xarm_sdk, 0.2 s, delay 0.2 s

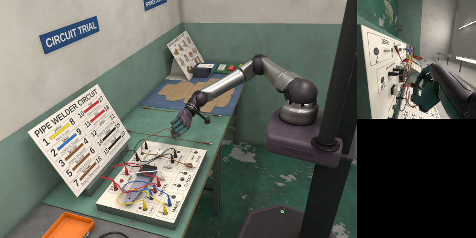R 527 224 908, 54 66 -52, -62 73 28, 0, tips 18 35 107, 19 55 108, 7 44 65, -10 42 58, -21 41 53. Base. Camera -59 1083 1591, 46 -73 -50, -86 -50 -7
arm.set_servo_cartesian([527.3, 224.2, 908.4, 151.9, 53.5, -162.9])
arm.set_gripper_position(0)
arm.move_thumb(18.3, 35.1, 106.6)
arm.move_index(19.1, 55.3, 108.0)
arm.move_middle(6.6, 44.1, 65.4)
arm.move_ring(-9.7, 42.0, 58.0)
arm.move_little(-21.2, 40.8, 52.6)
base.move(0.0, 0.0, 0.0)

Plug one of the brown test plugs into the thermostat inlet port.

arm.set_servo_cartesian([521.1, 219.4, 880.6, 149.2, 53.0, -157.3])
arm.move_thumb(18.1, 38.2, 105.4)
arm.move_index(19.6, 51.2, 106.2)
arm.move_middle(6.6, 44.1, 64.4)
arm.move_ring(-10.7, 42.9, 57.2)
arm.move_little(-21.2, 41.7, 51.8)
base.move(0.0, -0.1, 0.0)
